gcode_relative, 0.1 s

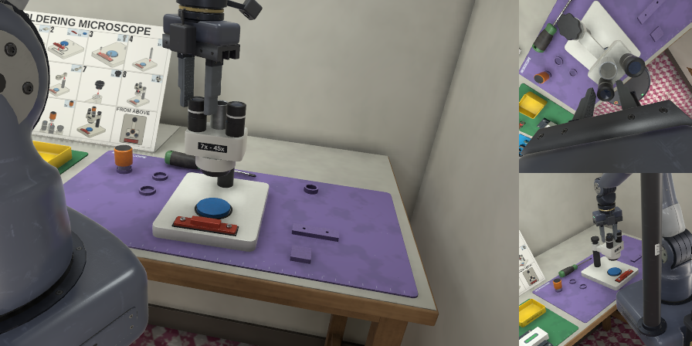R 417 67 994, 0 0 -100, -8 -100 0, 40. Base. Camera -58 -331 1177, 78 46 -43, 54 -84 9

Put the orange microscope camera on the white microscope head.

G91 G1 X1.1 Y7.4 Z11.0 A0.0 B0.0 C-1.6 S56.4
